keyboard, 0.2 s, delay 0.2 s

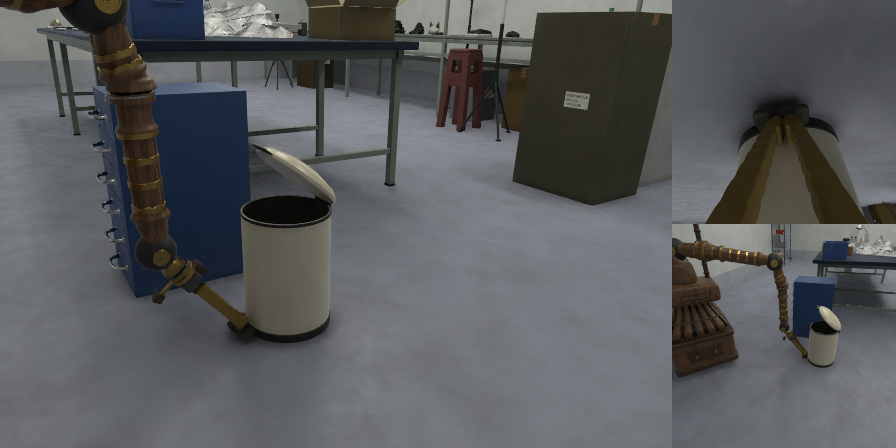R -255 757 1232, 51 79 35, -56 0 83, 0. Camera 809, 1 36 93, 100 -2 0

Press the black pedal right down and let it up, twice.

> f3
